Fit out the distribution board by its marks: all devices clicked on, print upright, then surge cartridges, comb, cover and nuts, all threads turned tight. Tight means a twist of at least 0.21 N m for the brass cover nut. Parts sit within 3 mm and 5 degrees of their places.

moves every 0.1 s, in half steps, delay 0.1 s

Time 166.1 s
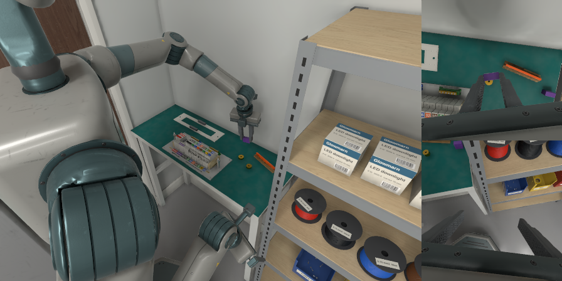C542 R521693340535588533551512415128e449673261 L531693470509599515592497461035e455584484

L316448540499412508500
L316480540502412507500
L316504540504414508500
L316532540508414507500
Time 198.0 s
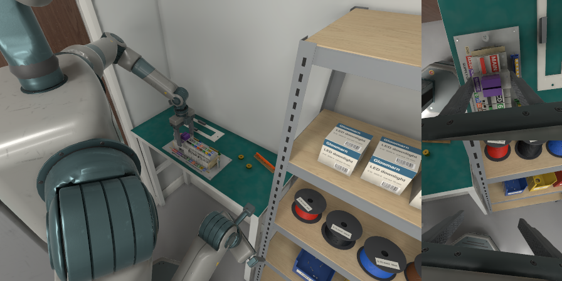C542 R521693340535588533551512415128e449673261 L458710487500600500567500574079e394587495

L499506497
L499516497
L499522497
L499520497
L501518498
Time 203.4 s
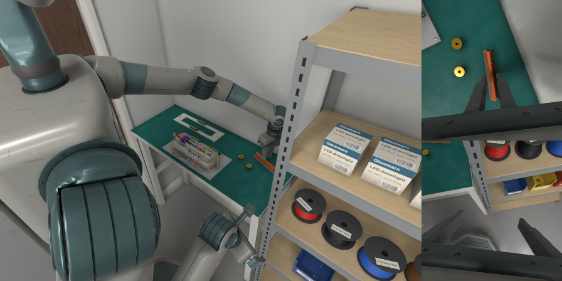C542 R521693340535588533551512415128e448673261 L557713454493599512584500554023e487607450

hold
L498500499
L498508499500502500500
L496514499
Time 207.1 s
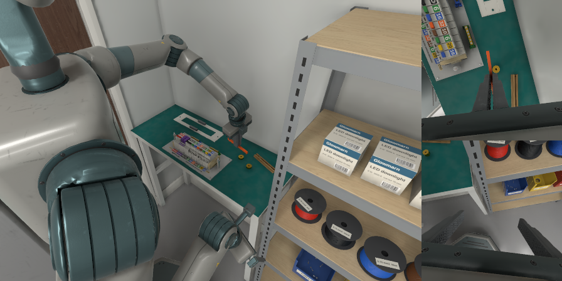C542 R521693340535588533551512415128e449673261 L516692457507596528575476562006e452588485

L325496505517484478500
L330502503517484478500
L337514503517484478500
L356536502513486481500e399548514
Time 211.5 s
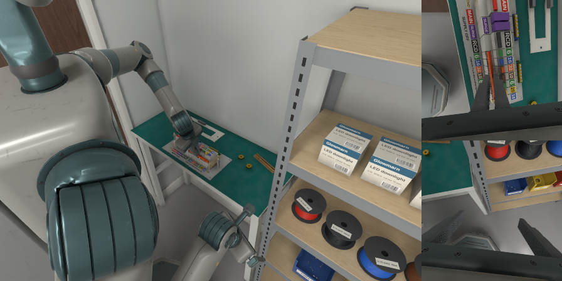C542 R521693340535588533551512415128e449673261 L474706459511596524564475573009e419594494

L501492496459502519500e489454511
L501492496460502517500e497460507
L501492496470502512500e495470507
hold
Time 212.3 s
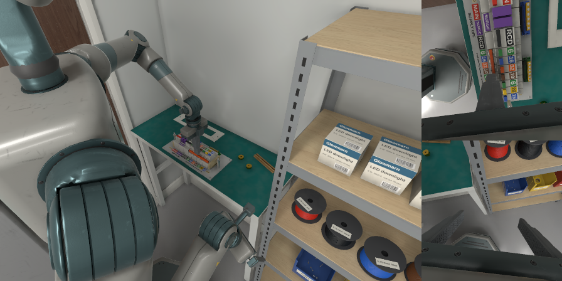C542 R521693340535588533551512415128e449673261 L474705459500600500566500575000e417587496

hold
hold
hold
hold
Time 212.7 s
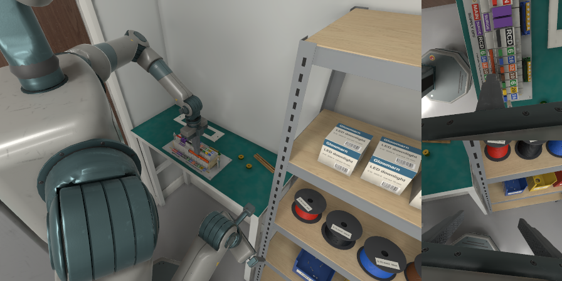C542 R521693340535588533551512415128e449673261 L474705459500600500566500575000e417587496

L497498497
hold
hold
hold
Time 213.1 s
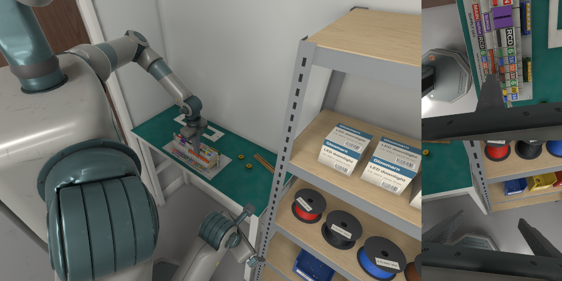C542 R521693340535588533551512415128e449673261 L474705459500600500566500575000e417587496

hold
L499508497
L501516498
L501522498
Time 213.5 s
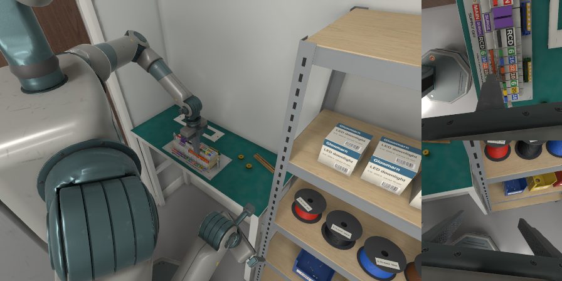C542 R521693340535588533551512415128e449673261 L474706459500600500566500575000e417587496

L501522498
L501518498
L499516497
L499514497
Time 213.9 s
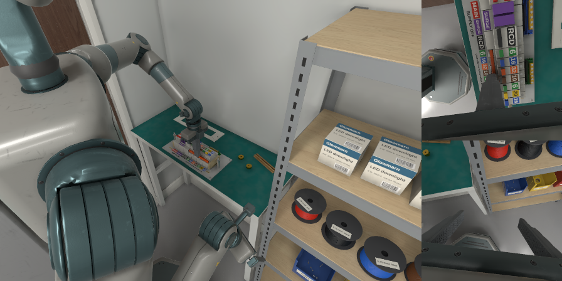C542 R521693340535588533551512415128e449673261 L474709459500600500566500575000e418589495

L499512497
hold
hold
hold
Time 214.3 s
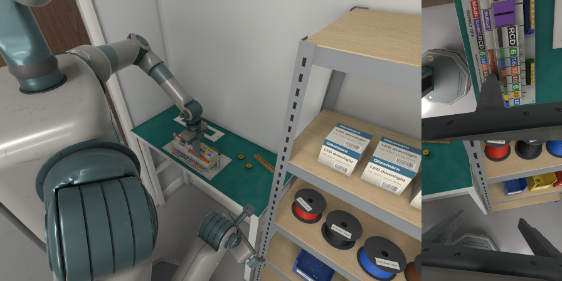C542 R521693340535588533551512415128e449673261 L474710459500600500566500575000e419590495

hold
L501500498
L499490497
L501476498
L499458502
L497432518
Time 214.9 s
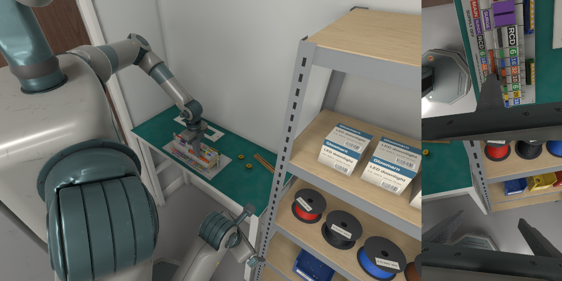C542 R521693340535588533551512415128e449673261 L474709459500600500566500575000e418589495

L495416543e457446512
L495420583e442440513
L494438619e439448509
L492464648e445464505
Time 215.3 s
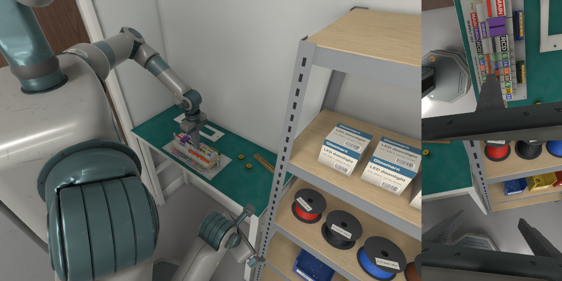C542 R521693340535588533551512415128e449673261 L474697467500600500566500575000e409580497

L492486666500500500540e461478502
L492510672500500500540
L490532676502500501540
L490556676502500501540
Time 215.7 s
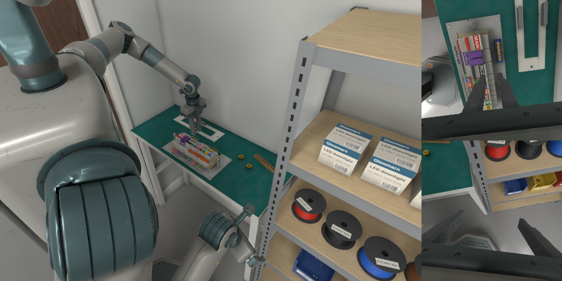C542 R521693340535588533551512415128e449673261 L473695489500600499566500575040e404578497

L490574676502500501540
L490584669503502499520
L491584657
L493570623
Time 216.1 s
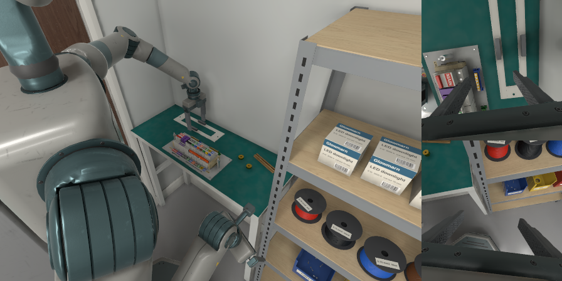C542 R521693340535588533551512415128e449673261 L471707520500600499566501575099e412587496

L495550588
L496528550
hold
L498504506
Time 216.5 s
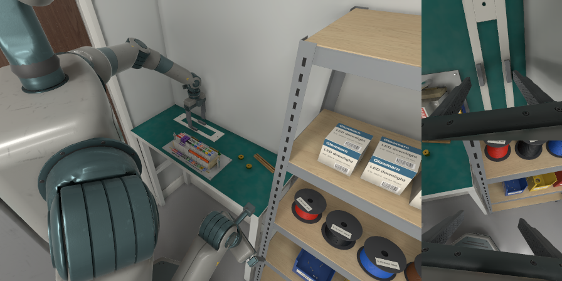C542 R521693340535588533551512415128e449673261 L470715534500600499567501574099e417595494

hold
hold
hold
L503508499
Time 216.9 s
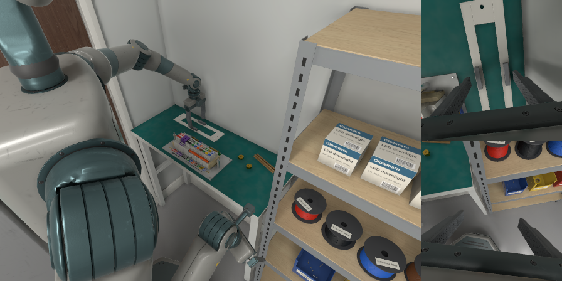C542 R521693340535588533551512415128e449673261 L470716535500600500567500574099e418595494

L504518500500498500500
L504526500
L503526499
L499522497
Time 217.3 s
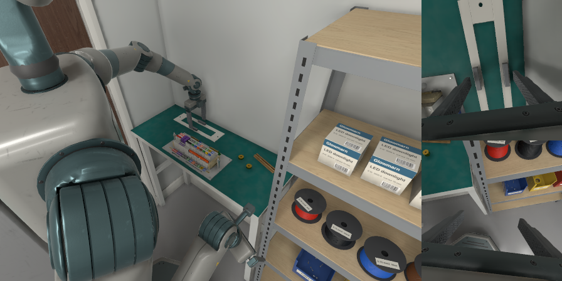C542 R521693340535588533551512415128e449673261 L471718535500600500566500575099e419597493

L499514497
hold
L499502497
hold
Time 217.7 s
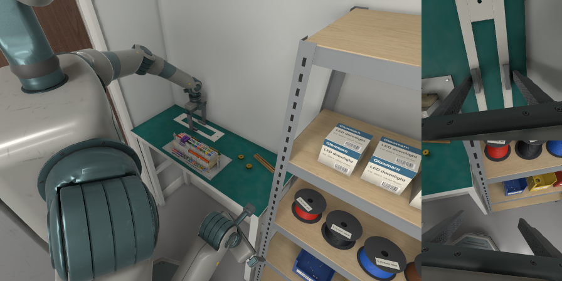C542 R521693340535588533551512415128e449673261 L471722535500600500566500575099e421600492

L499498497502500501472
hold
hold
hold
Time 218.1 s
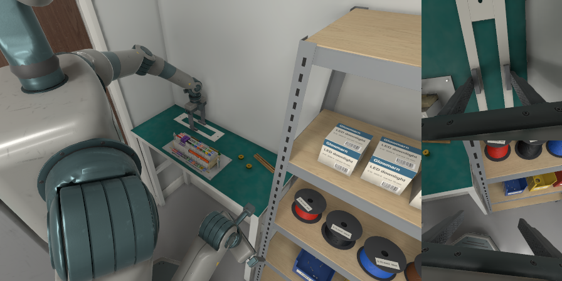C542 R521693340535588533551512415128e449673261 L471722535500600500566500575083e421600492

L499496497500500500500
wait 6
L499494497
hold
hold
hold
L501484481
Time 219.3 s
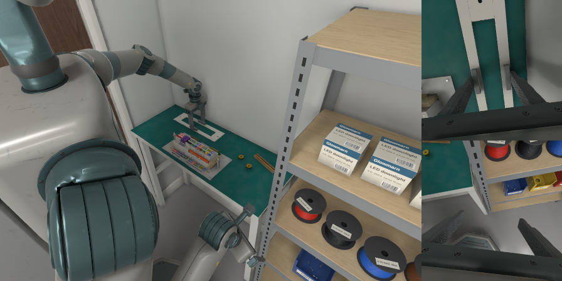C542 R521693340535588533551512415128e449673261 L471722535500600500566500575083e421600492

L499470461e478464513
L499446427e460434521
L497424399
L498404369
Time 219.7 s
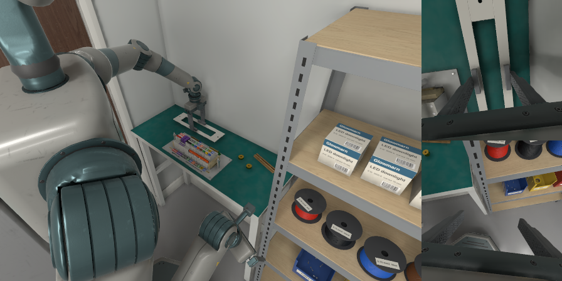C542 R521693340535588533551512415128e449673261 L471716527500600501566499575083e415591495

L496394345
L498400328
L496418321
L497446324e484474503
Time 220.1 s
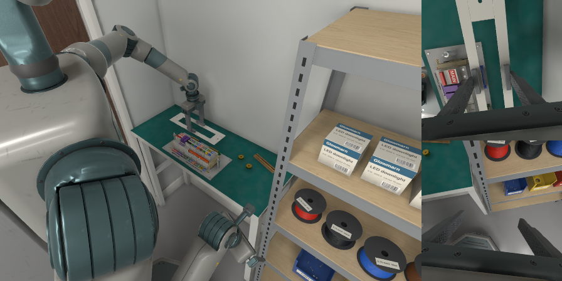C542 R521693340535588533551512415128e449672261 L471702506500600501566499575083e407582497

L498476333e508492501
L498498361
L499510395
L497512433
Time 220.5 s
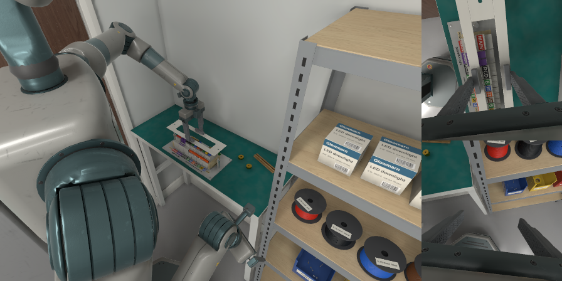C542 R521693340535588533551512415128e449673261 L471699480500600501566500575083e406579497

hold
hold
hold
L500498496
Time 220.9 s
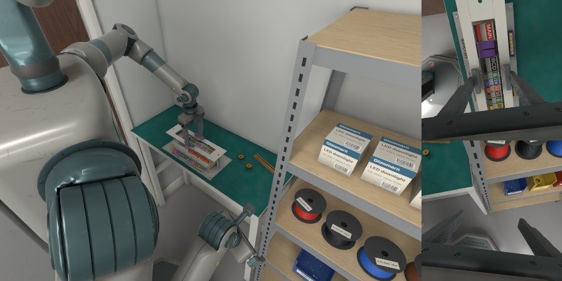C542 R521693340535588533551512415128e449673261 L470700476500600500566500575083e407580497

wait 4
L499500497
hold
hold
hold
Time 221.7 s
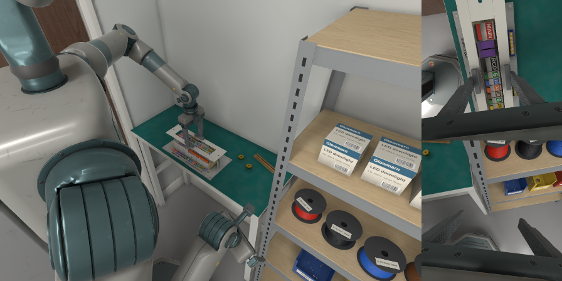C542 R521693340535588533551512415128e449673261 L470701475500600500566500575083e407581497

L499502497
L497506497
L496512499
L497514497
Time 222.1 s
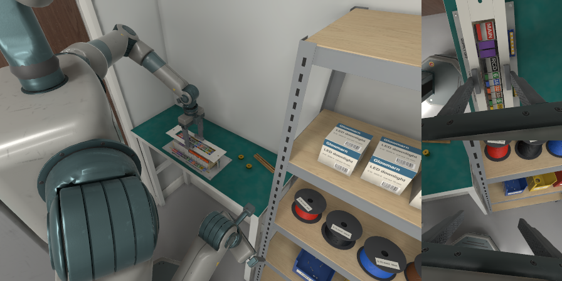C542 R521693340535588533551512415128e449673261 L470702475500600500566500575083e408581497

L499514497e499520497
L499514497e497522497
L499514497
L498514499
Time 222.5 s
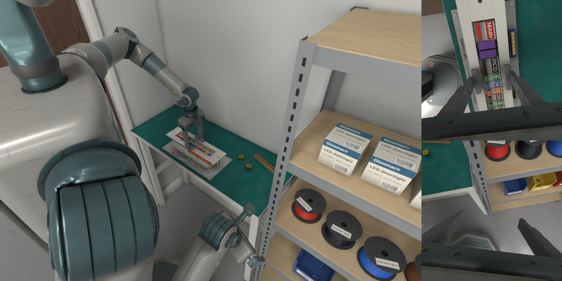C542 R521693340535588533551512415128e449673261 L470704475500600500566500575083e407584497

L501516498
L501516498
L501516498
L499516497
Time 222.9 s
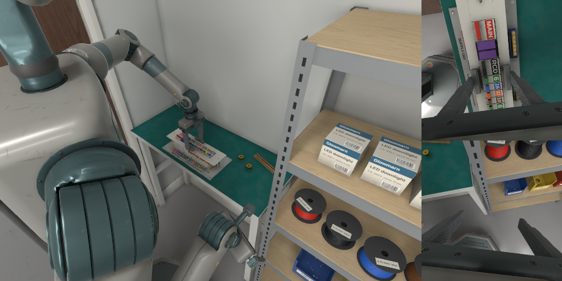C542 R521693340535588533551512415128e449673261 L470707475500600500566500575083e408585496

hold
hold
L499502497
hold
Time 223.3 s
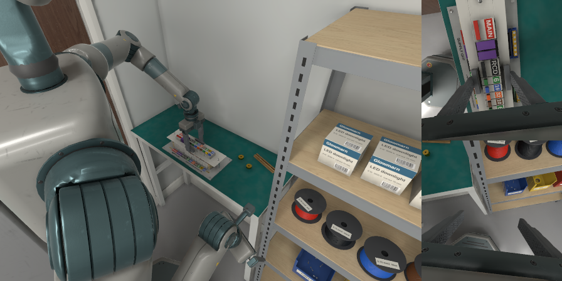C542 R521693340535588533551512415128e449672261 L470709475500600500566500575083e409586496

hold
L499500497
L499500497500500500510
L499498497500500500508
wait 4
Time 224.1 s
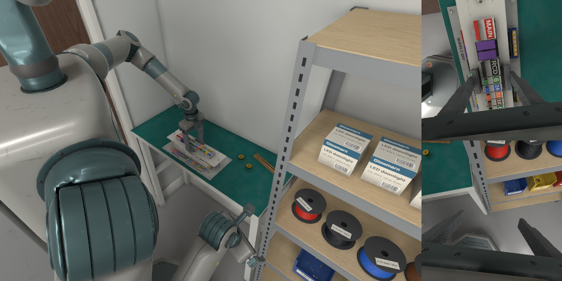C542 R521693340535588533551512415128e449673261 L470709475500600500566500575083e409586496

L499496497
L499486497
L504470495502498501500
L521452489503486499500
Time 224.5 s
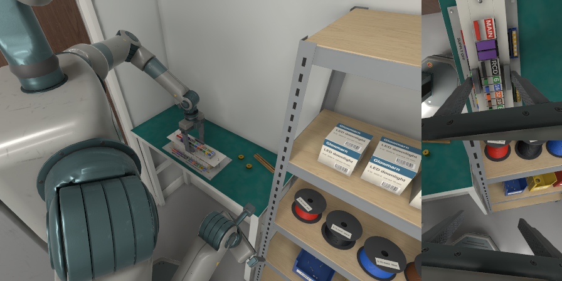C542 R521693340535588533551512415128e449673261 L470707475500600500566500575091e408586496

L544440480501470498500
L577448465500446500500
L610464451500426500500e597504491
L635482441500410500500
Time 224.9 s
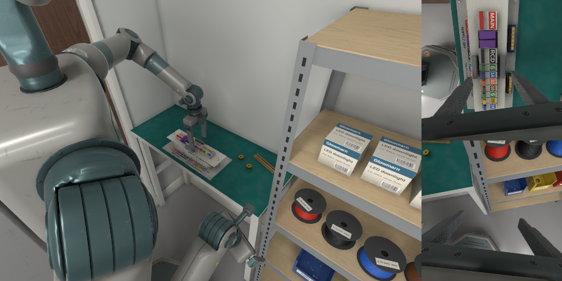C542 R521693340535588533551512415128e449673261 L480700471500600500547500588091e414585496

L648496435500400500460
L653510433500396500460
L652528431501394498473
L652546431501394498500
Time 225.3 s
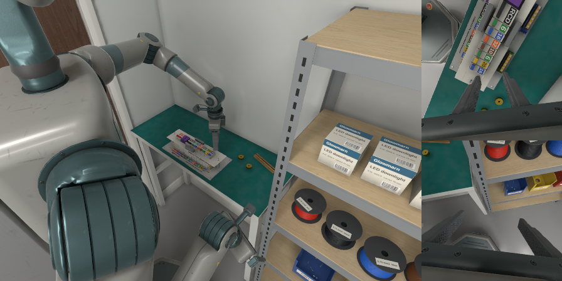C542 R522693340535588533551512415128e449673261 L501700463499600500501500600050e431588493

L651560432501394498500e643574421
L646568435501398498500e635572412
L635568441501408498500
L607554452501426498500
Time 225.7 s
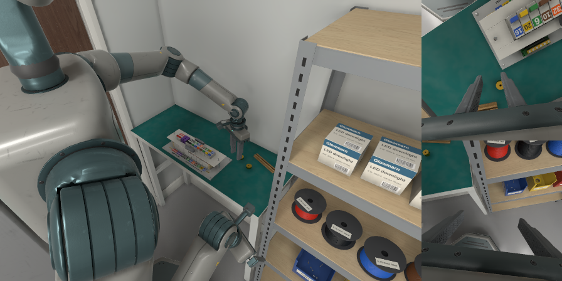C542 R521693340535588533551512415128e449673261 L527711452499600500443500582043e458602478

L575538466501448496500
L541522481501470496500
hold
L505502498501494498500
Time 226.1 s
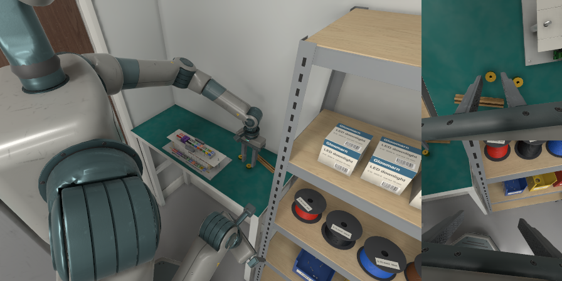C542 R521693340535588533551512415128e448672261 L536716448500600500425500567043e466607471

hold
hold
hold
L499510497
L499520497
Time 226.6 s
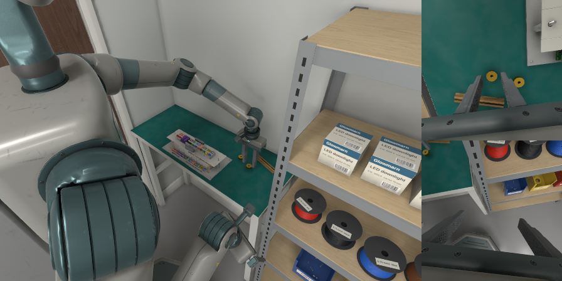C542 R521693340535588533551512415128e448672261 L537716448500600500425500566043e466607471

L496528499
L498528499
L497524501
L498518499
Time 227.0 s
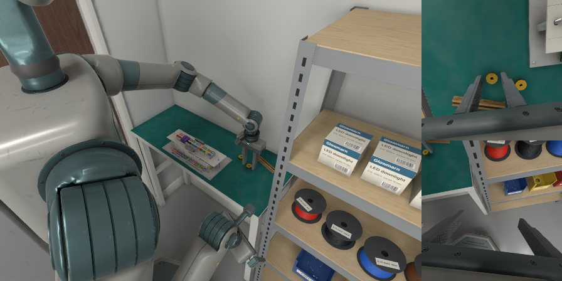C542 R521693340535588533551512415128e448672261 L537720448500600500425500566043e466609469

hold
L499504497
hold
L499498497500500500471
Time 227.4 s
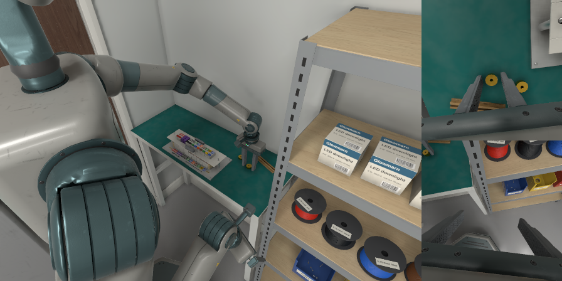C542 R521693340535588533551512415128e448672261 L537722448500600500425500566043e466611468

hold
hold
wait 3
L485484499500490500500
L470466500500476500500
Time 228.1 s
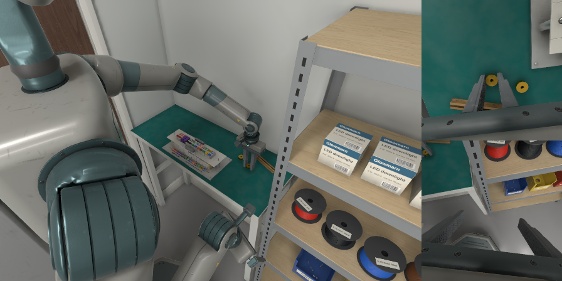C542 R521693340535588533551512415128e448672261 L537722448500600500425500566027e466611469

L437432502500450500500
L407404504500426500500
L381390505500404500500e398440586
L366394504499392502500e385446581
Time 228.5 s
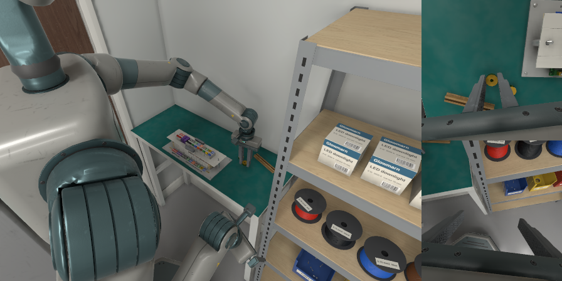C542 R521693340535588533551512415128e448673261 L527712448501600501410501543027e455604479

L363422502499388502500e384464566
L371452501499394502500e390484549
L395486501499414502500e412502531
L425508502499438502500e438510517
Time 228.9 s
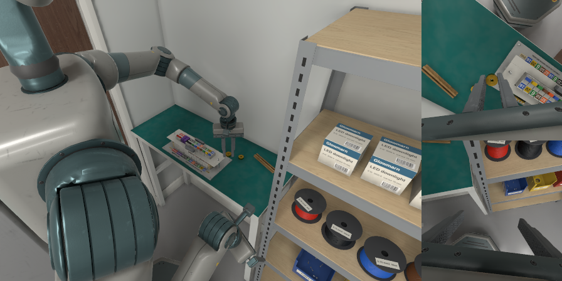C542 R521693340535588533551512415128e449673261 L509701449501600501400501493027e441600487

L458512499499464502500
L479510499
L493502497
hold
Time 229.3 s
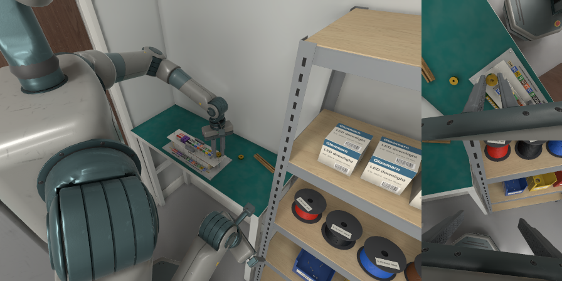C542 R521693340535588533551512415128e449673261 L500702449500600500406500466027e433601489

hold
L497504497
L498510495
L498514495
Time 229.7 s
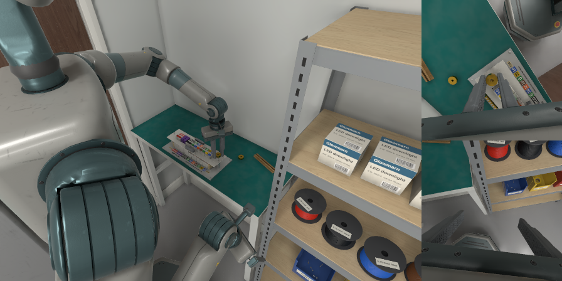C542 R521693340535588533551512415128e449673261 L499703449500600500406500466027e433601489

L500514496
L500512496
L499512497499500497500
L499512497
